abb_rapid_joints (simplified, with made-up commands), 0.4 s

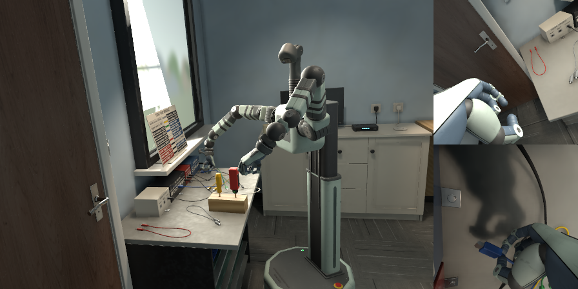R joints 103 66 25 66 18 -46 97, 459 -499 34, 73 44 -53, -63 12 -77, 0, tips 14 30 91, 18 43 92, 6 38 53, -8 36 47. L joints 162 25 -32 106 -26 -24 -31, 480 383 306, -3 -17 -98, -99 16 0, 10, tips 15 -24 90, 14 -55 91, 5 -37 62, -8 -34 56. Torso joints 737. Base. Camera 898 1466 739, -26 -93 -25, -95 28 -8
T_ROB_R: MoveAbsJ [102.7,66.5,24.7,66.1,18.4,-45.8,96.7], v10, fine, tool0;
T_ROB_R: g_MoveTo 0.0;
T_ROB_R: Set_thumb [13.7,30.4,90.5];
T_ROB_R: Set_index [18.1,43.5,91.5];
T_ROB_R: Set_middle [5.7,37.9,52.8];
T_ROB_R: Set_ring [-8.1,35.7,47.3];
T_ROB_L: MoveAbsJ [161.9,24.6,-32.2,105.6,-26.1,-24.0,-31.0], v10, fine, tool0;
T_ROB_L: g_MoveTo 9.5;
T_ROB_L: Set_thumb [14.9,-23.7,90.3];
T_ROB_L: Set_index [14.5,-55.0,91.5];
T_ROB_L: Set_middle [5.0,-36.6,62.1];
T_ROB_L: Set_ring [-8.2,-33.8,55.8];
Set_torso [736.6];
Set_base [0.0,0.0,0.0];

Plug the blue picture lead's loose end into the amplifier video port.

T_ROB_R: MoveAbsJ [99.9,59.7,23.5,61.4,22.9,-49.9,100.5], v80, fine, tool0;
T_ROB_R: g_MoveTo 0.5;
T_ROB_R: Set_thumb [15.5,37.1,87.4];
T_ROB_R: Set_index [17.5,38.2,88.4];
T_ROB_R: Set_middle [5.6,37.9,52.8];
T_ROB_R: Set_ring [-8.1,35.8,48.1];
T_ROB_L: MoveAbsJ [162.1,24.6,-32.3,105.8,-26.1,-24.0,-31.0], v10, fine, tool0;
T_ROB_L: g_MoveTo 9.3;
T_ROB_L: Set_thumb [14.8,-23.9,90.2];
T_ROB_L: Set_index [14.4,-54.7,91.2];
T_ROB_L: Set_middle [4.7,-37.1,62.6];
T_ROB_L: Set_ring [-8.2,-34.4,55.5];
Set_base [0.1,0.1,0.0];
